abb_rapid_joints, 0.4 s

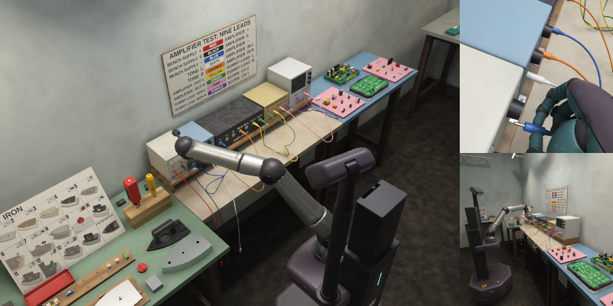R joints -26 44 1 42 -30 94 125, 665 190 901, 33 18 -93, -5 -98 -21, 0, tips 17 35 106, 20 55 108, 6 45 63, -10 43 56, -22 42 51. Torso joints 416. Base. Camera -484 883 2113, 60 -47 -65, -65 -75 -6
MoveAbsJ [-26.4,43.6,0.5,41.7,-30.4,93.7,125.5], vmax, fine, tool0;
g_MoveTo 0.0;
Set_thumb [16.6,35.2,105.8];
Set_index [19.8,55.0,107.9];
Set_middle [6.4,45.3,62.6];
Set_ring [-10.4,42.7,55.9];
Set_little [-21.9,41.8,51.0];
Set_torso [415.7];
Set_base [0.0,0.0,0.0];

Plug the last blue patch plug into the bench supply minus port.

MoveAbsJ [-25.9,44.8,0.5,39.8,-30.3,94.0,124.6], vmax, fine, tool0;
Set_thumb [17.8,42.8,102.7];
Set_index [20.6,47.0,102.9];
Set_middle [6.4,44.6,63.2];
Set_ring [-10.2,42.4,56.0];
Set_little [-21.3,41.0,51.9];
